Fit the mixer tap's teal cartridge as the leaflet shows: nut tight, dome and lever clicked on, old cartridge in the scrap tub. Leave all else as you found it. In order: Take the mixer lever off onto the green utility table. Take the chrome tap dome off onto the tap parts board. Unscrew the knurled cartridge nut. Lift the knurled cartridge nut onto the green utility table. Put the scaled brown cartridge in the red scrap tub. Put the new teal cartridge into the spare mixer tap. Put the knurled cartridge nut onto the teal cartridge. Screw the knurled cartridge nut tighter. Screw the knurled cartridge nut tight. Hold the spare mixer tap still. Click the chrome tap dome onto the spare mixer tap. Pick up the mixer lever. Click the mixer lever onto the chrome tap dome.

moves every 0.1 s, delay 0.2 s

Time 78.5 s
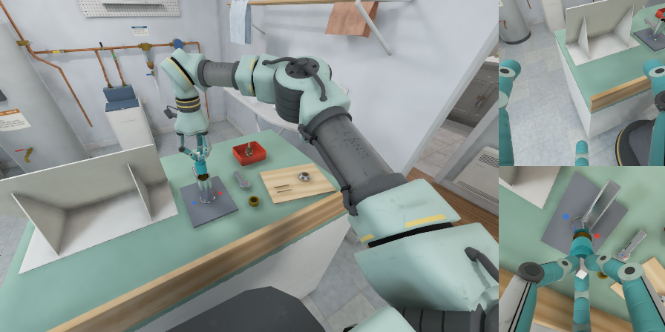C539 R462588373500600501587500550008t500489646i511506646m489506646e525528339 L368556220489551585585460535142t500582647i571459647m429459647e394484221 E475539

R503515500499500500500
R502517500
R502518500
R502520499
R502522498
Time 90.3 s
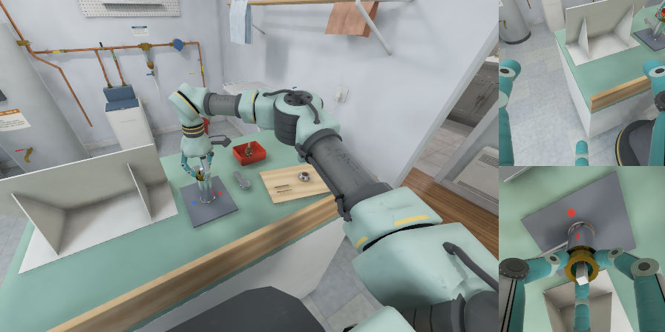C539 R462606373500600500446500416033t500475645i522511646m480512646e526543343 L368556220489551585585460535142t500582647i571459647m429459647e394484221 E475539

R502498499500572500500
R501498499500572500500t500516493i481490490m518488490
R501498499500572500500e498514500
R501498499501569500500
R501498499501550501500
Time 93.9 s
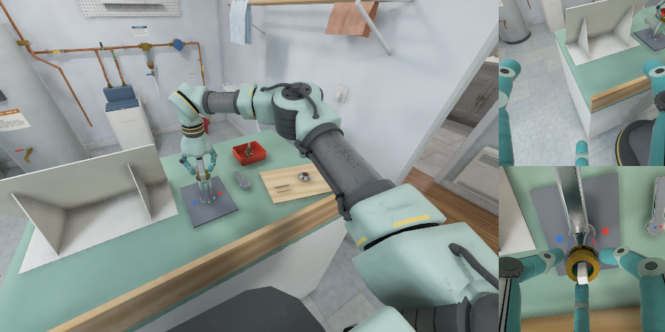C539 R462606373500600500599500489047t500468646i527516646m472516647e526539342 L368557220489551585585460535142t500582647i571459647m429459647e394484221 E475539

R502498500500429500500
R502499499499429500500
R502499499499441500500
R501499499500463500500
hold
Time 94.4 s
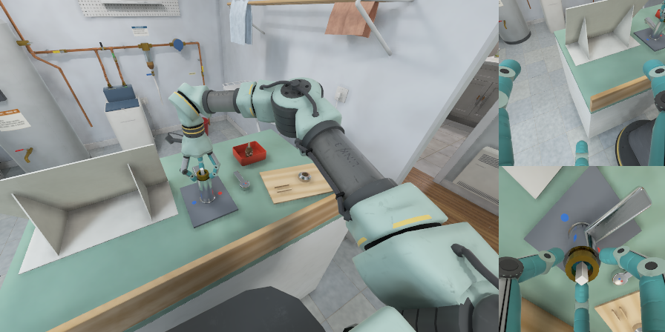C539 R462606373500600500563500577047t500468646i527516646m472516647e525537342 L368556220489551585585460535142t500582647i571459647m429459647e394484221 E475539

hold
hold
hold
Rt500503500i497499500m504498500
Rt500511501i491495501m510494500
Ri491495501m510494500
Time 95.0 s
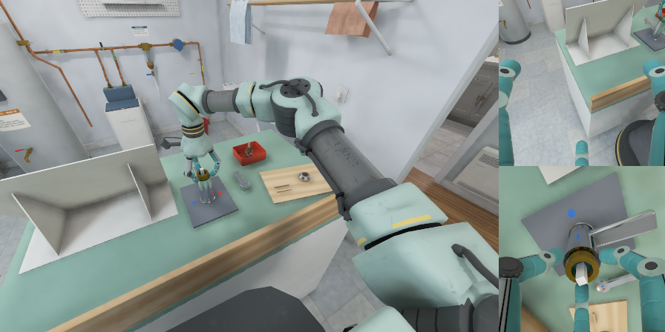C539 R462606373500600500544500590046t500469646i527515646m473516647e525537342 L368557220489551585585460535142t500582647i571459647m429459647e394484221 E475539

Rt500508500m506496500
Rt500502498i496498497m506497497
Rt500507495i489493493m513493493
R502499499500503500500t500510494i486492492m516491491
R502498499500522501500i487493493m515491492
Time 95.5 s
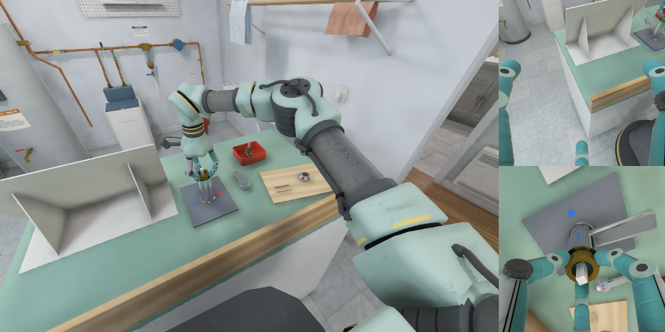C539 R462606373500600500544500590034t500476647i521512646m478513647e525537342 L368557220489551585585460535142t500582647i571459647m429459647e394484221 E475539

R501497499500544501500m514492493
R501498499500562501500
R501497499500570500500
R501497499500572500500
R501497499500573500500
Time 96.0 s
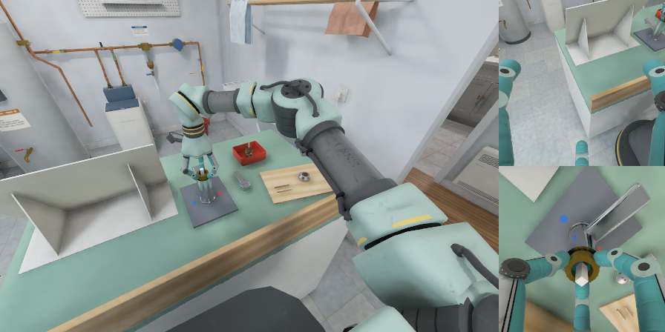C539 R462606373500600500586500551033t500476646i522511646m479513646e526538342 L368556220489551585585460535142t500582647i571459647m429459647e394484221 E475539

R501497499500573500500t500511496i484493493m515489492
R502497499500573501500t500513495i482492492m517488491e499507502
R502497499500573500500t500514494i480491490m519486489
R502497499500573500500
R501497499500573500500t500509496i486494494m513490493
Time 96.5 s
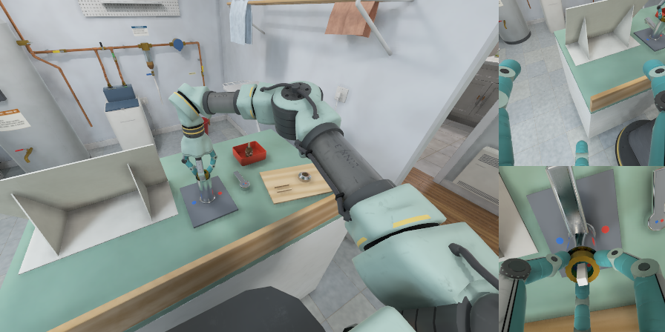C539 R462606373500600500592500461032t500476646i521512646m479513646e526539342 L368556220489551585585460535142t500582647i571459647m429459647e394484221 E475539

R501497498501573500500t500511495i484493493m515489492
R501497498501573500500t500510496i485494494m514490493
R501497499500573500500t500512495i483492492m516489491
R501497499500573500500t500514494i481491491m518488490
R501497499500572500500i480491489m519487489
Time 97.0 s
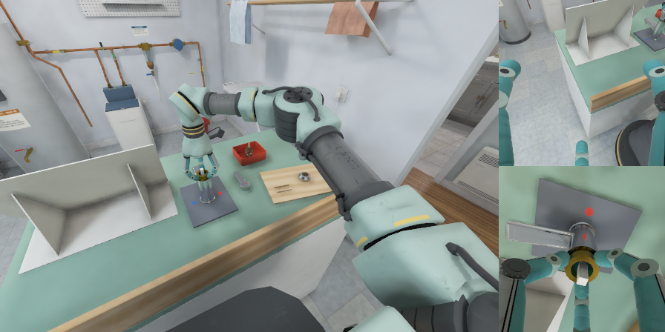C539 R462606373500600500504500400032t500476646i521512646m479512646e526541343 L368557220489551585585460535142t500582647i571459647m429459647e394484221 E475539

R501497499500572500500i480491490e497511501
R501497499500573500500
R501497499500573501500
R501497499501573500500
R501497499501573500500
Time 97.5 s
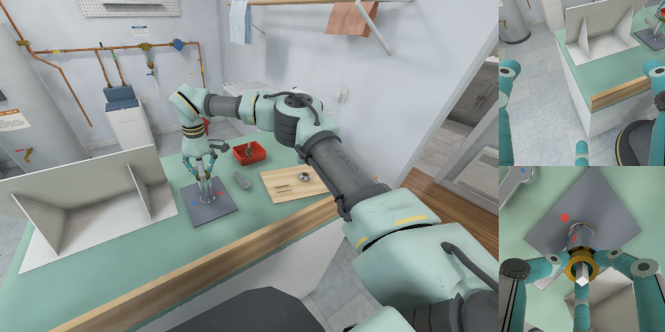C539 R462607373500600500423500437032t500476646i521511646m479512646e526544343 L368557220489551585585460535142t500582647i571459647m429459647e394484221 E475539

R501497499500573500500
R501497499500573501500t500513494i482493491m516489491
R501497499500569501500t500515493i481492490m519488489
R502497499500550500500
Rt500513495i484494493m516490492
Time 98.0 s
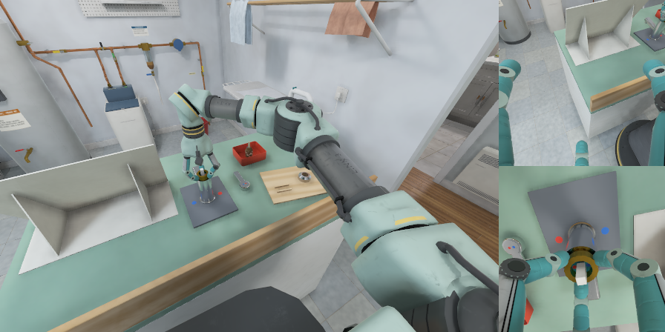C539 R462607373500600500410500543032t500475646i521511646m479511646e527548344 L368557220489551585585460535142t500582647i571459647m429459647e394484221 E475539

R501496499500510500500t500514493i482492491m518489490
Rt500510496i487495495m512491494
Rt500511496i486495494m514491493
Rt500513495i484494493m516490492
Rt500507497i492497496m508495496
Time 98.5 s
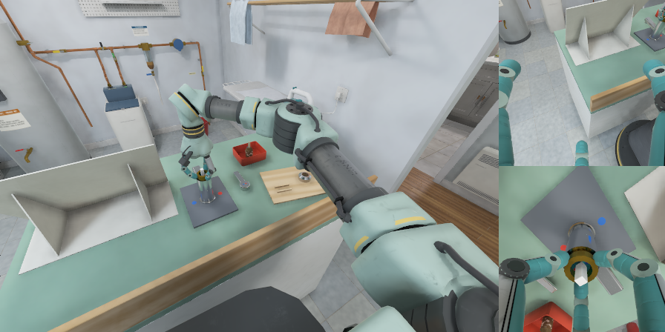C539 R462607373500600500422500563033t500475646i521511646m478511646e527549344 L368557220489551585585460535142t500582647i571459647m429459647e394484221 E475539

Rt500500499i500499500m501500500
R502497499500497500500t500498500i501501500m499501500
R502497499500491500500t500498500i502501500m498501500
R502499499500477500500t500497500i503502500m497502500
R502500499500458500500t500497500i503502500
R502500499500443500500i503502500m497502500
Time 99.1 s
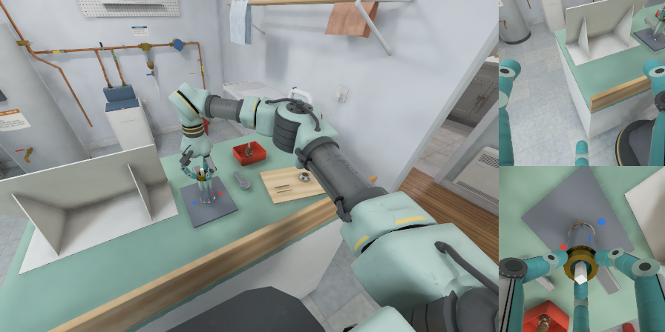C539 R462606373500600500419500558038t500473646i523512646m476512646e527549344 L368557220489551585585460535142t500582647i571459647m429459647e394484221 E475539

R502499499500434500500t500498500i503502500m498502500
R502499499500430500500
R502499499500429500500
R502499499500429500500m499501500
R502499499500429500500
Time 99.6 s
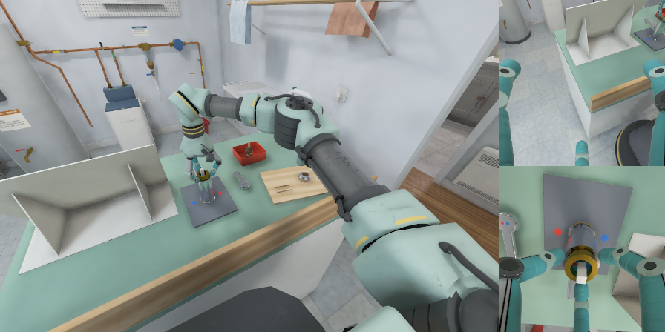C539 R462606373500600500405500470046t500469646i527515646m473515647e527545344 L368557220489551585585460535142t500582647i571459647m429459647e394484221 E475539

R501499499500429500500t500499500
R501498499500429500500
R501498499500429500500
R502499499500429500500
R502499499500429500500
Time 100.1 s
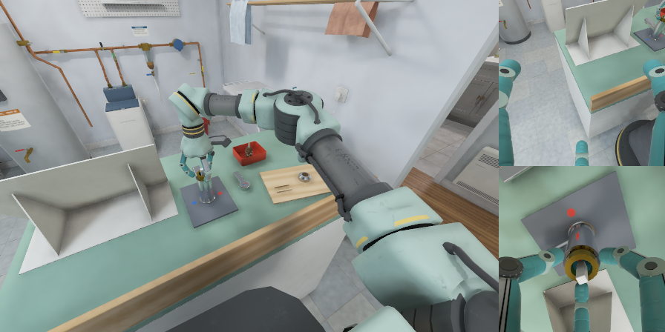C539 R462606373500600500464500407047t500468646i527515646m472516647e526543343 L368557220489551585585460535142t500582647i571459647m429459647e394484221 E475539

R502499500500429500500
R501498499500429500500
R501499499500429500500
R501499499500429500500
R502499499500429500500
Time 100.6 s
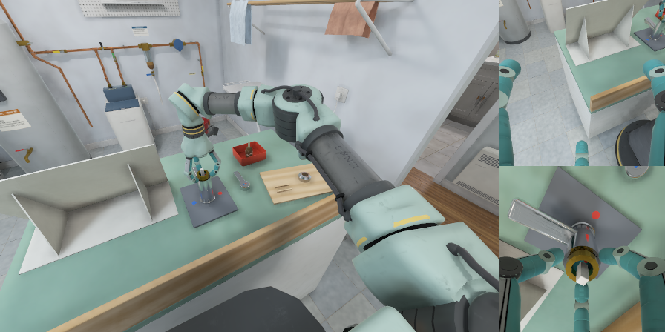C539 R462606373500600500560500420047t500468646i527515646m472516647e526541343 L368557220489551585585460535142t500582647i571459647m429459647e394484221 E475539

R502498499500429500500
R502498499500429500500
R502498499500429500500
R502499500500429500500
R502499500500429500500
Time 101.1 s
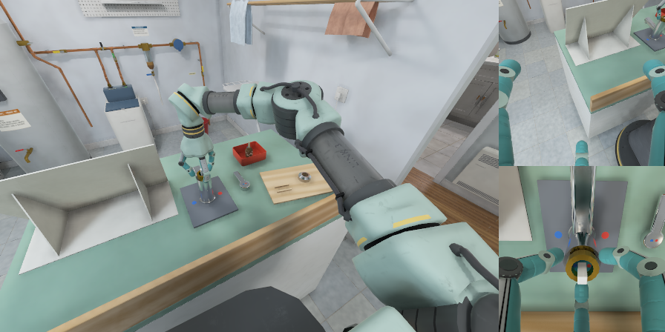C539 R462606373500600500598500518047t500468646i527515646m472516647e526538342 L368557220489551585585460535142t500582647i571459647m429459647e394484221 E475539

R502499499499429500500
R501499499499441500500
R501498499500462500500
hold
hold
